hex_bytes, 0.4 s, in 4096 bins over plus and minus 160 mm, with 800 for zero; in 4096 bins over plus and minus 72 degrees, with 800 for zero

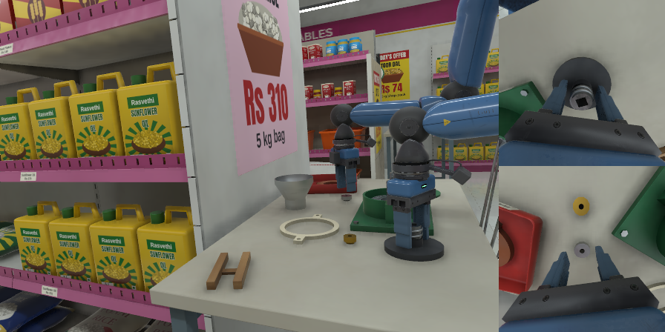R 288 253 1099, 0 100 0, 25 0 -97, 50. L 306 272 677, 0 100 0, -81 0 -58, 54. Base. Camera 1140, -1 14 99, 100 9 0

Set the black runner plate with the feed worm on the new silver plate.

80080080080080080076E7FF801806800800800B76800800800
